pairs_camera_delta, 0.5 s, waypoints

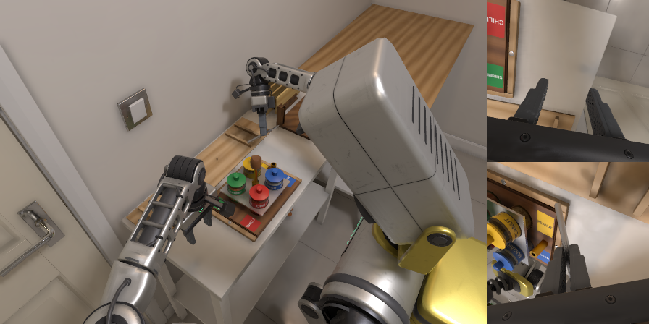R 68 -102 1042, 10 96 25, 17 -26 95, 7. L -106 164 749, 2 69 73, -58 60 -55, 50. Base. Camera 777, -2 -69 -72

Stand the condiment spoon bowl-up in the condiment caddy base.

R: position x=+18 y=+17 z=-48 rotation rx=-10.9 ry=+35.2 rz=+2.6 grip=-7 | L: position x=+0 y=+0 z=+1 | base forward=+0 left=+0 turn_left=+0.0
